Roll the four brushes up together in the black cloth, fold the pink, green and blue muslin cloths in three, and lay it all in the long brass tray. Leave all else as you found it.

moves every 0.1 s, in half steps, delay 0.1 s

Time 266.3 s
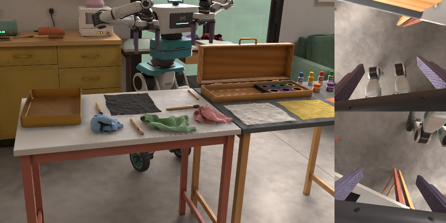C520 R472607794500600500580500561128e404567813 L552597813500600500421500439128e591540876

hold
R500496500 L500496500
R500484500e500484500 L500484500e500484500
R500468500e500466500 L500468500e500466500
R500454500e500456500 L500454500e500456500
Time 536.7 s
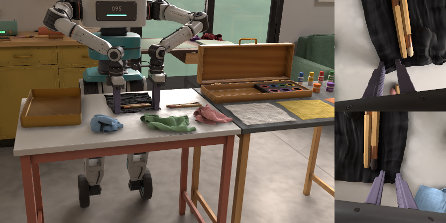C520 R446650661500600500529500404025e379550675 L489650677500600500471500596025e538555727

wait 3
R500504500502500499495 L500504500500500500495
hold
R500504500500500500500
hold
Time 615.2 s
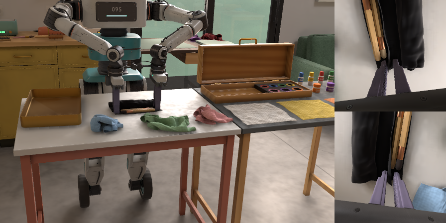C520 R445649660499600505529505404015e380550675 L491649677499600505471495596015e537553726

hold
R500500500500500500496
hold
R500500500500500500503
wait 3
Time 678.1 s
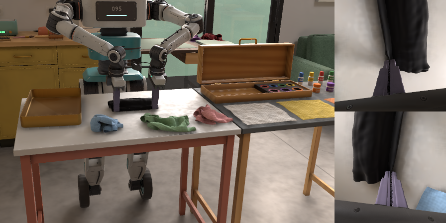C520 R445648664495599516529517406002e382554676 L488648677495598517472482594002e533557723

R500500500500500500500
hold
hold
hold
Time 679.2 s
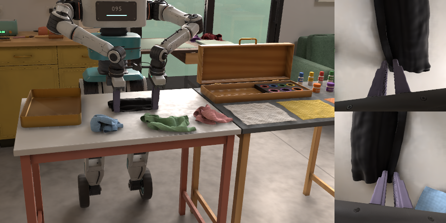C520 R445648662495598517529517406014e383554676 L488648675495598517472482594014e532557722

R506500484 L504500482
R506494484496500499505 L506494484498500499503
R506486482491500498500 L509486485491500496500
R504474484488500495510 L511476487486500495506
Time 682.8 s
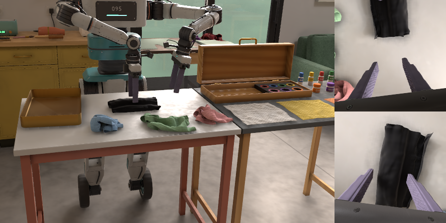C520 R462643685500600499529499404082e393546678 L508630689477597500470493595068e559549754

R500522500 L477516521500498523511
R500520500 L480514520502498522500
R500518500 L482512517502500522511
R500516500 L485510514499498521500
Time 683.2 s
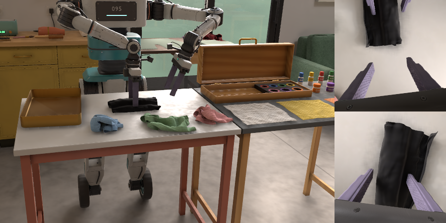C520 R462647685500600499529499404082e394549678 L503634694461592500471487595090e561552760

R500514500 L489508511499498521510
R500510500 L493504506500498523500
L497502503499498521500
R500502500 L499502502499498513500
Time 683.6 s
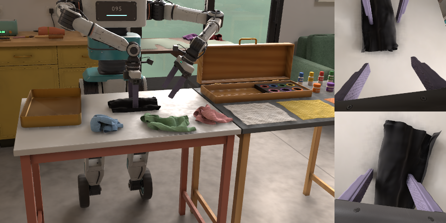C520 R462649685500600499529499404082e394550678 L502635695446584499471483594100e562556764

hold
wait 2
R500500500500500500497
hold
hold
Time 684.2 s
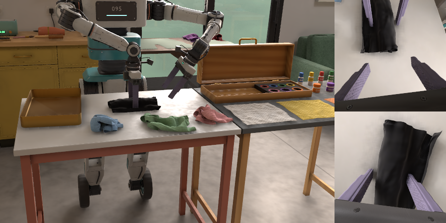C520 R462649685500600499529499404082e394550678 L502635696445583498471483594100e562556765

hold
R499500498500500500497
hold
R500500500500500500497
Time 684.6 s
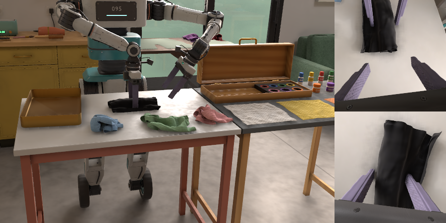C520 R462649685500600499529499404076e394550678 L502635696445583498471483594100e562556765

hold
R500500500500500500497
hold
R500500500500500500497
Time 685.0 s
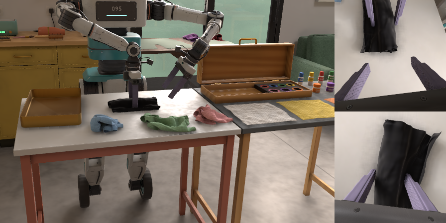C520 R462649685500600499529499404070e394550678 L502635696445583498471483594100e562556765

hold
R500500500500500500497
hold
R500500500500500500497
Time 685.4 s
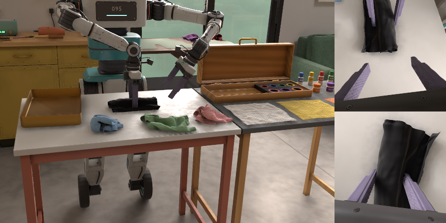C520 R462649685500600499529499404064e394550678 L502635696445583498471483594100e562556765

hold
R500500500500500500497
hold
R500500500500500500497
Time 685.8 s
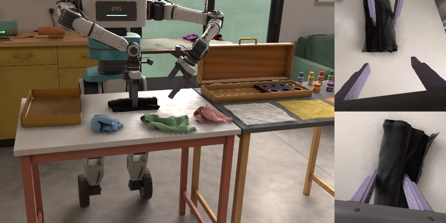C520 R462649685500600499529499404058e394550678 L502635696445583499471483594100e562556765

hold
R500500500500500500497
hold
R500500500500500500497
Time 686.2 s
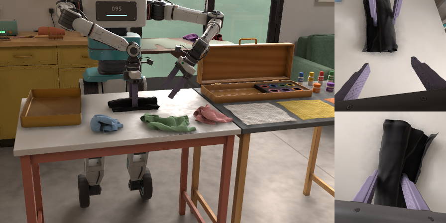C520 R462649685500600499529499404052e394550678 L502635696445583499471483594100e562556765

hold
R500500500500500500497
hold
R500500500500500500497
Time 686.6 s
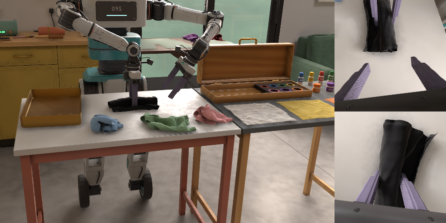C520 R462649685500600499529499404046e394550678 L502635696445583499471483594100e562556765

hold
R500500500500500500497
hold
R500500500500500500497
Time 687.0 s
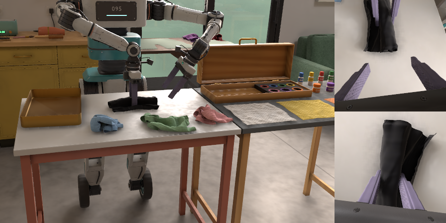C520 R462649685500600499529499404040e394550678 L502635696445583498471483594100e562556765

hold
R500500500500500500497
hold
R500500500500500500497
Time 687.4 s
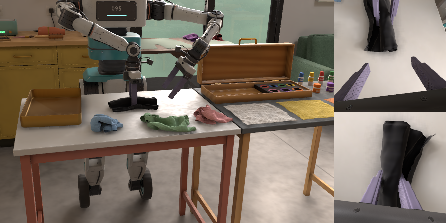C520 R462649685500600499529499404035e394550678 L502635696445583498471483594100e562556765

hold
R500500500500500500497
hold
R500502500500500500497
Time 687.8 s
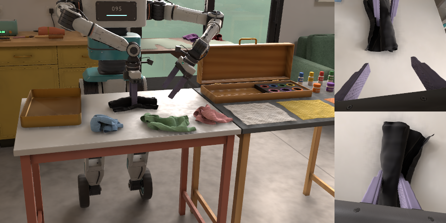C520 R462649685501600499529499404033e394550678 L502635696445583498471483594100e562556765

hold
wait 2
R500488500
R500478500
R500474500
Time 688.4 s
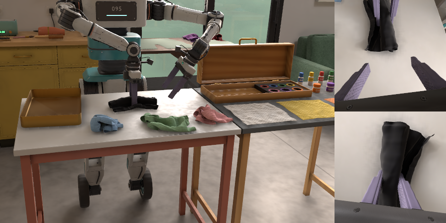C520 R462648685500600499529499404031e394549678 L502635696445583499471483594100e562556765

R500476500502500501497
R500478500
R500482500500500500497
R501486502
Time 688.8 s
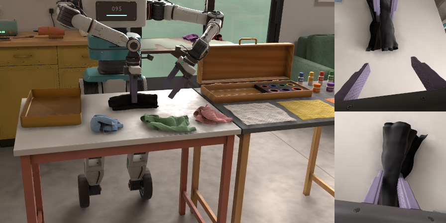C520 R462643685500600500529500404027e393546678 L502635696445583499471483594100e562556765

R501488502500500500497
R500492500
R500496500500500500497
R500498500
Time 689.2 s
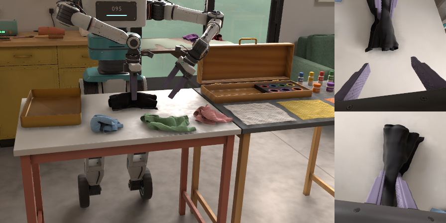C520 R462641685500600500529500404021e393545678 L502635696445583499471483594100e562556765

R500500500500500500497
hold
R500500500500500500497
hold
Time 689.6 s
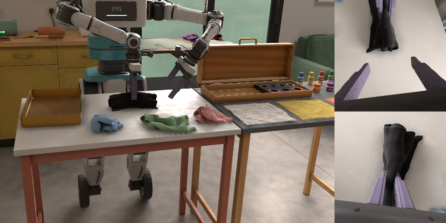C520 R462640685500600500529500404015e393545678 L502635696445583499471483594100e562556765

R500500500500500500497
hold
R500500500500500500497
hold
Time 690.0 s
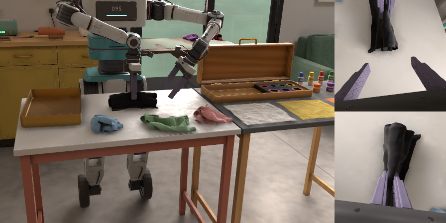C520 R462640685500600500529500404009e393545678 L502635696445583498471483594100e562556765

R500500500500500500497
hold
R500500500500500500497
hold
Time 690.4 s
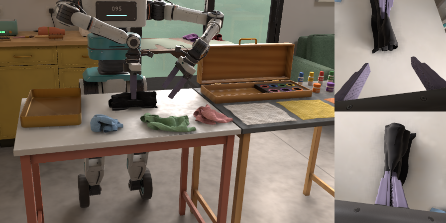C520 R462640685500600500529500404002e393545678 L502635696445583498471483594100e562556765

hold
R500500500500500500506
R500502500500500500520
R499504498
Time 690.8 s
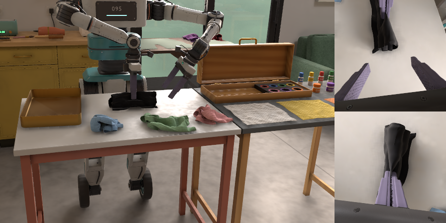C520 R462640685500600500529500404013e393545678 L502635696445583498471483594100e562556765

R499506498500500500531
R500506500
R502504499500500500523
R502504499
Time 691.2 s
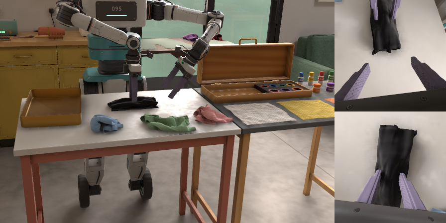C520 R462642685500600500529500404066e393546678 L502635696445583498471483594100e562556765

hold
hold
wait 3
R500504500
R499510498
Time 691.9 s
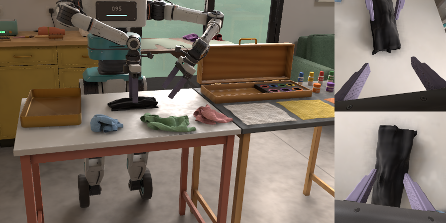C520 R462642685500600500529500404066e393546678 L502635696445583498471483594100e562556765

R499514498
R500514500
R500512500
R499510498
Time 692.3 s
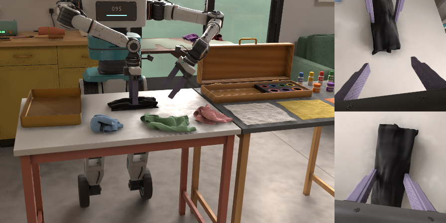C520 R462645685500600500529500404066e393548678 L502635696445583498471483594100e562556765

hold
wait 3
R500500500500500500495
hold
hold
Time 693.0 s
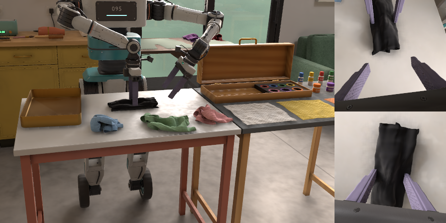C520 R462646684500600500529500404066e394548678 L502635696445583498471483594100e562556765

hold
R500500500500500500495
hold
R500500500500500500495
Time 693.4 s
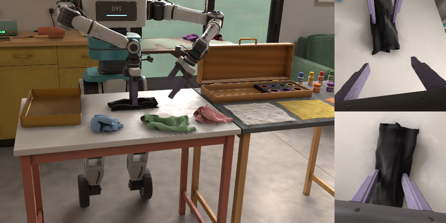C520 R462646684500600500529500404056e394548678 L502635696445583498471483594100e562556765

hold
R500500500500500500495
hold
R500500500500500500495
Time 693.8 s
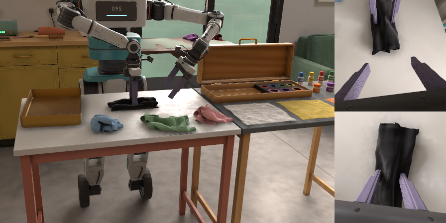C520 R462646684500600500529500404046e394548678 L502635696445583498471483594100e562556765

hold
R500500500500500500495
hold
R500500500500500500495
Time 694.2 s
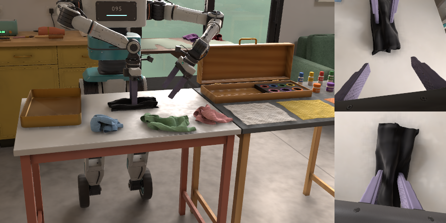C520 R462646684500600500529500404031e394548678 L502635696445583498471483594100e562556765

hold
R500500500500500500495
hold
R500500500500500500495
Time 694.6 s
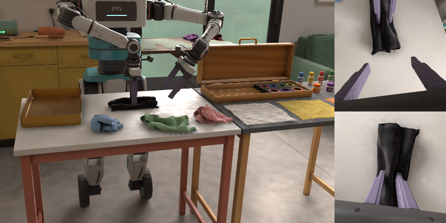C520 R462646684500600500529500404026e394548678 L502635696445583498471483594100e562556765

hold
R500500500500500500495
hold
R500502500500500500495
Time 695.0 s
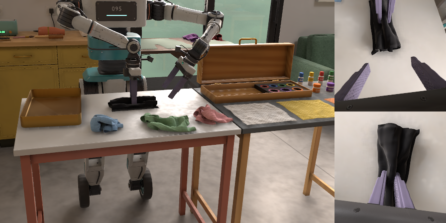C520 R462646684500600500529500404018e394548678 L502635696445583499471483594100e562556765

hold
R500500500500500500495
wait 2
R500492500
R500484500
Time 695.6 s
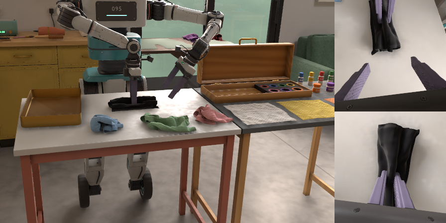C520 R462646684500600500529500404017e393548678 L502635696445583499471483594100e562556765

R500482500
R500484500
R500484500
R500486500
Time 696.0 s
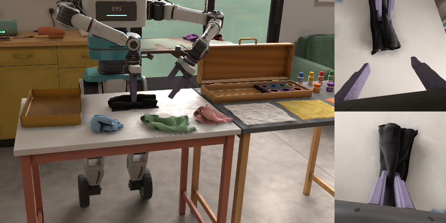C520 R462642684500600500529499404017e393546678 L502635696445583499471483594100e562556765

R500488500
R500490500
R500492500
R500492500
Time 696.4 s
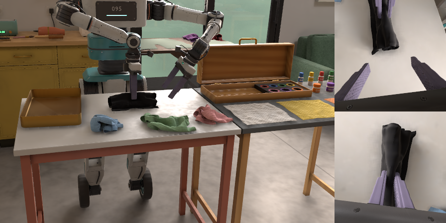C520 R462639684500600500529499404017e392545678 L502635696445583499471483594100e562556765

hold
hold
R500498500
hold
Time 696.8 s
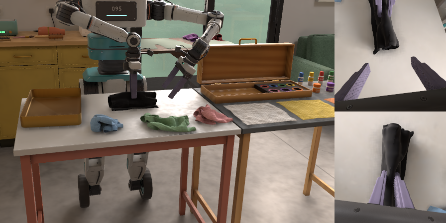C520 R462638684500600500529500404017e392544678 L502635696445583499471483594100e562556765

hold
hold
R500490500
R500480500
R500478500
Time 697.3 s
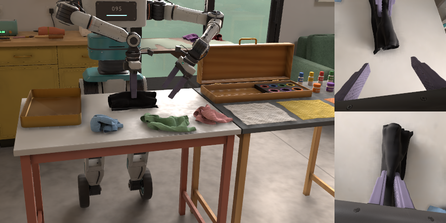C520 R462637684500600500529499404017e392543678 L502635696445583499471483594100e562556765

R500480500
R500482500
R500484500
R500488500e502488501
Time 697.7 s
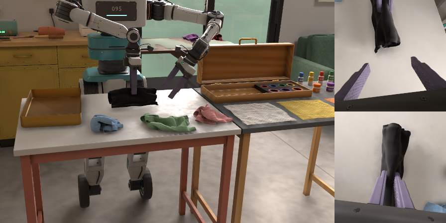C520 R462633684500600500529499404017e391541678 L502635696445583499471483594100e562556765

R500490500e502490501
Re502492501
R500496500
hold
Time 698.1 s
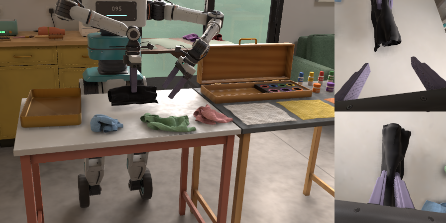C520 R462631684500600500529499404017e391539678 L502635696445583499471483594100e562556764

hold
hold
hold
hold
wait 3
